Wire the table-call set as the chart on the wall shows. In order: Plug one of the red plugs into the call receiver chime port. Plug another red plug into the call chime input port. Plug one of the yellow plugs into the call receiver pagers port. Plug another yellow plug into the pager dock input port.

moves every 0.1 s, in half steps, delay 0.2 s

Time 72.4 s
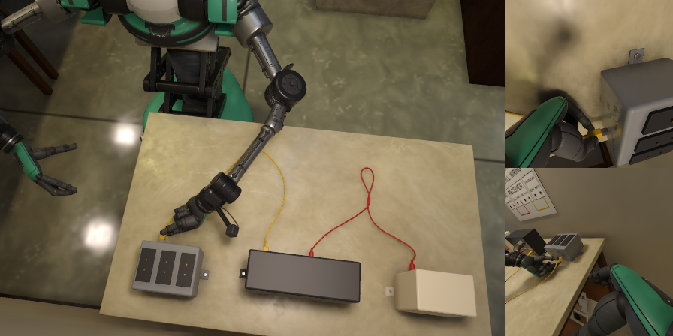C570 R374729335580558517509516402096t515488623i521606624m504606625r487607622l472604602e305715430 L434749298409509460493401492000t515464624i516444626m507455563r489457555l478458551e514724391

hold
hold
L497498493
L496498489t507465482i507534480
L494496487t508463480i508536478
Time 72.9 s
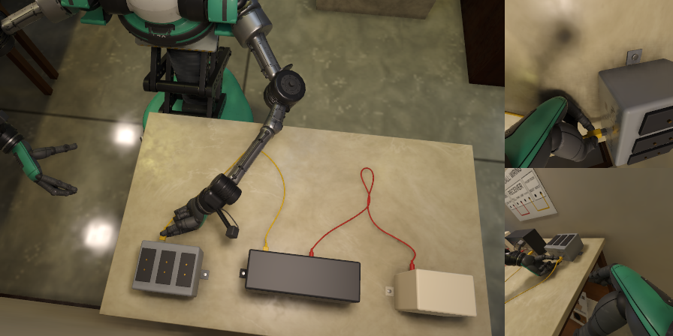C570 R374729335580558517509516402096t515488623i521606624m504606625r487607622l472604602e305715430 L434749297409510460493401492000t515464624i516444626m507455563r489457555l478458551e514724390

L496496487i508537477
L498496489
hold
hold
L498498491
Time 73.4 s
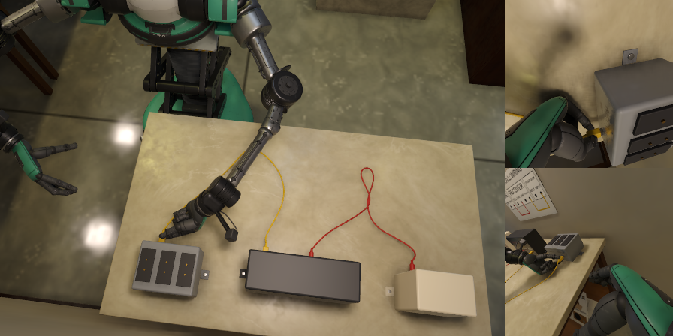C570 R374729335580558516509516402096t515488623i521606624m504606625r487607622l472604602e305715430 L433749295409510461493401492000t514463623i516443626m507455563r489457555l478458551e512724389

L498498489
L497496485
L495496483
L495496483
L495496485
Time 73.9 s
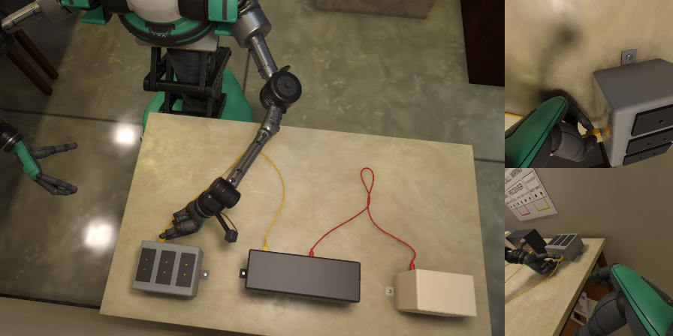C570 R374729335580558516509515402096t515488623i521606624m504606625r487607622l472604602e305715430 L433749295409510461493401492000t514462623i516442626m507455563r489457555l478458551e511724389

L496494487
hold
Lt509466482
hold
L496496489t507474488i506531485
R500500500 L497496493t503491497i502511496
R500498500 L498498498t500501500i500499500
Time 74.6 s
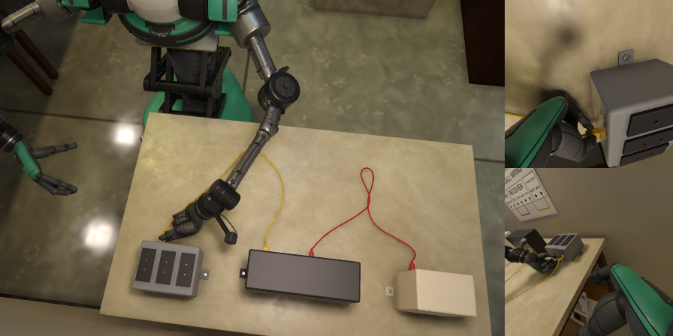C570 R374729335580558516509515402096t515488623i521606624m504606625r487607622l472604602e305715430 L433749294409510461493401492000t513462623i516442626m507455563r489457555l478458551e509723388

R500494502 Lt500501500i500499500
R499490506 L500498498t500502500i500499500
R500486512 L509498504t501502500i500499500
R503482515 L522494512t501506500i500496499m500500502r500501501l500501501
R503478515 L535484517t501511501i499490499m500502504l500500503
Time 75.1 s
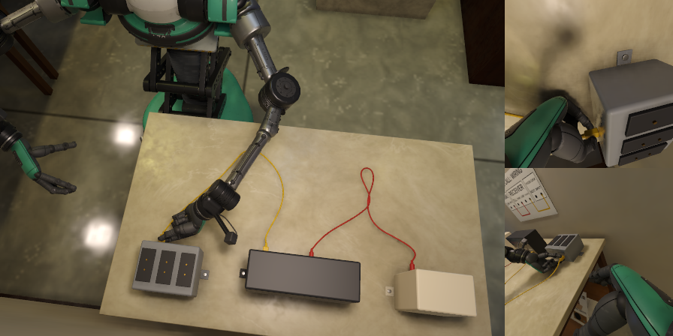C570 R374727336580558516509516402096t515488623i521606624m504606625r487607622l472604602e304714431 L433748293409509460493401492002t513464623i515438626m507455563r489457555l478458551e510723388

R503476517 L543470522t501516501i500484498m500501507r500502506l500501504e543484519
R502474519 L538448536t501518501i500484500m500500504r500501504l501502506
R503474517 L529428550t501517500i500485500m500500506r500501507l501501503
R501476516 L523418561i500492500l501500502
R501482515 L520420567t500506500i500496500m499500504r500501504l501500502
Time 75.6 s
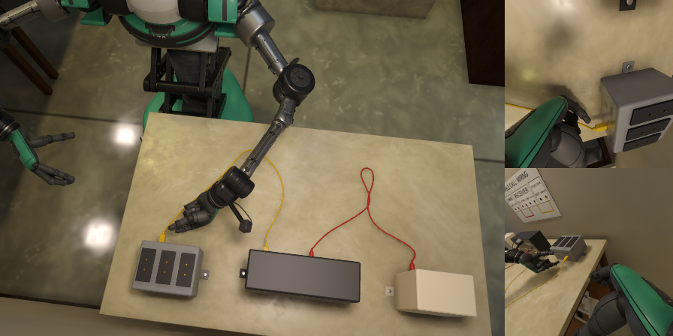C570 R375721341580558516509516402096t515488623i521606624m504606625r487607622l472604602e303713433 L442740300409509460493401492029t515483624i515421625m507456569r490459561l478460556e520721393

R502486511 L519420569r500500502
R500488508 L518422567
R501490506 L516434556l500501501
R501494504 L511450541
L506472522
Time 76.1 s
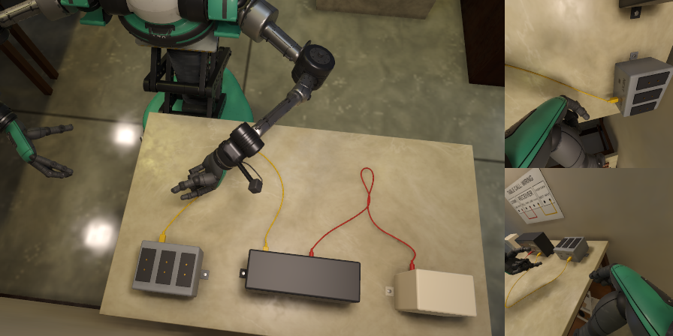C570 R375717344580558516509516402096t515488623i521606624m504606625r487607622l472604602e302711435 L448719318409510460493401492041t515492624i515414625m506456574r490459566l479460559e533714403

hold
hold
hold
R500498502
hold
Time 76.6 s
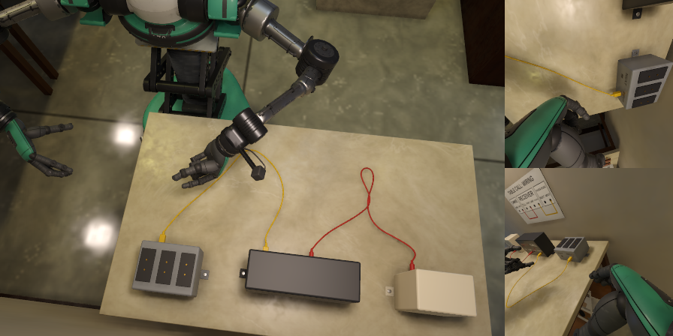C570 R375717344580558517509516402096t515488623i521606624m504606625r487607622l472604602e302711435 L449714322409510460493401492041t515492624i515414625m506456574r490459566l478461560e535712406

hold
hold
hold
hold
hold
hold
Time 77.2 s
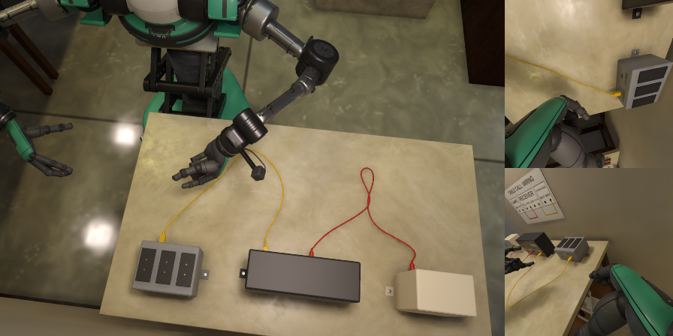C570 R375717344580558517509516402096t515488623i521606624m504606625r487607622l472604602e302711435 L449714322409510460493401492041t515492624i515414625m506456574r490459566l478461560e535712406

hold
hold
hold
hold
hold
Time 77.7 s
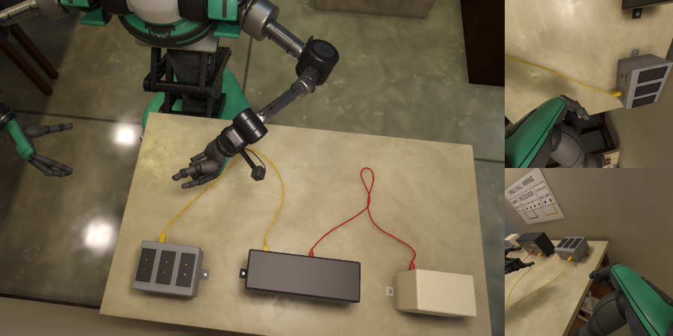C570 R375717344580558517509516402096t515488623i521606624m504606625r487607622l472604602e302711435 L449714322409510460493401492041t515492624i515414625m506456574r490459566l478461560e535712406

done
